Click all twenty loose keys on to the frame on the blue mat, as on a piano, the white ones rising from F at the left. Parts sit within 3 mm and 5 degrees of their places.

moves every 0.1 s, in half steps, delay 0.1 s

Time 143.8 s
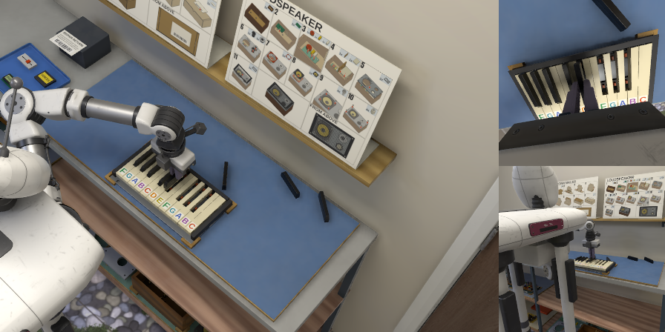C553 R476853503505600508576501435009e385804516

R504506500
R502504499
R502504499
R500508500
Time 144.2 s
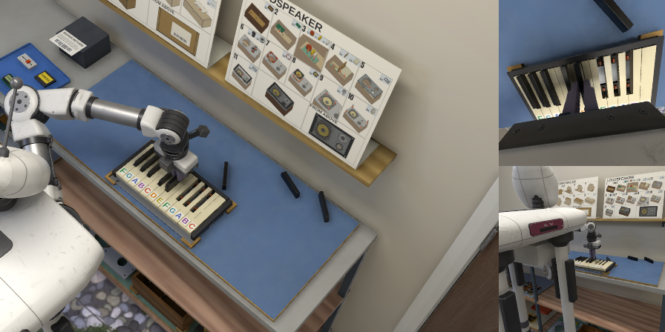C553 R477855503504600508576503435009e387804517

R498512501
R498522501
R500526500
R501520502
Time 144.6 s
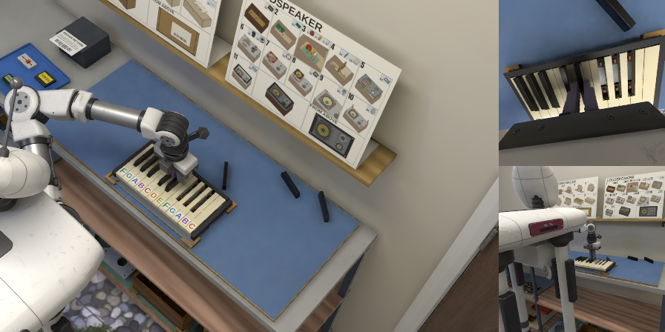C553 R477857503504600508576502435009e386805517

hold
R499514503
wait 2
R500508500500500500510
R500502500500500500505
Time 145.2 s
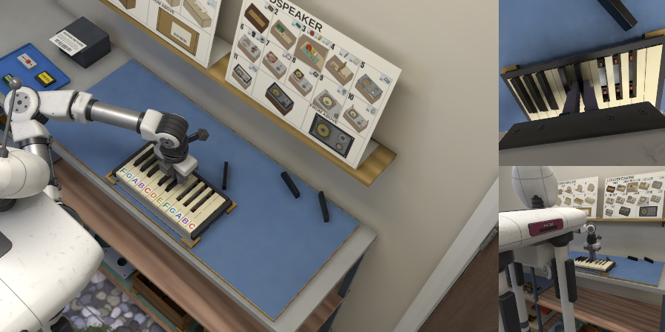C553 R477858503505600508576502435009e386806517

hold
hold
R500498500
hold
hold
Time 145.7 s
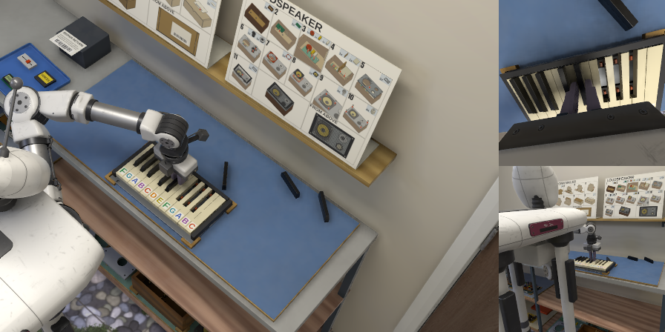C553 R477858503504600508576502435014e386806517

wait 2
R500486500
R503476501
R515478499499496498500
R534488496498492496510
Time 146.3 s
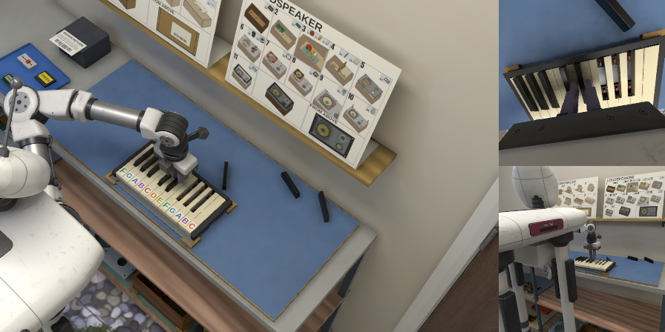C553 R477856503505600509576502435014e386805517

R567496490498484492500e558498517
R597498488498476488500e587522529
R618502484498470483500e604524527
R627504484498468483500e608510516
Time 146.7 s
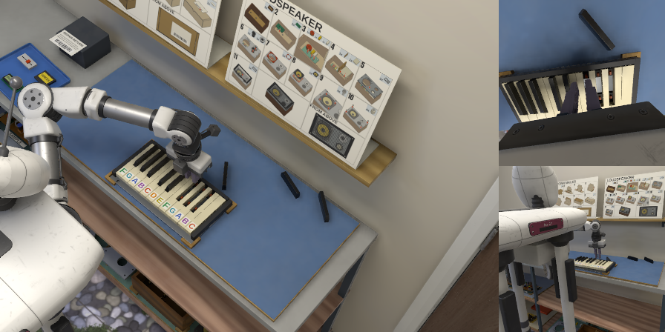C553 R489854502509599508582498443015e397805520

R630502482500466482500
R633504483500466482500
R633504483501466481500e608502491
R633504483501466481500e613524491
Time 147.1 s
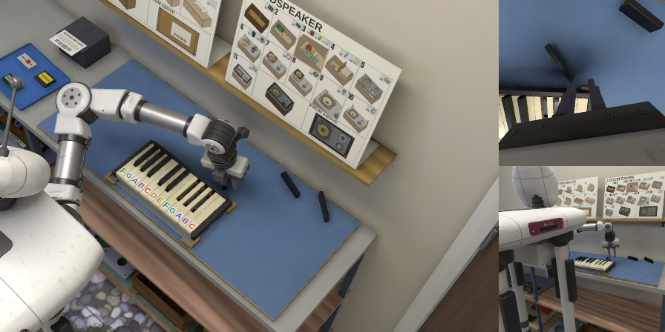C553 R514855498517598510592487463024e419805521

R633504483503466480500e615524483
R634504484504466482500e611510471
R633502483506466481500e611500458
R631504483507466483500
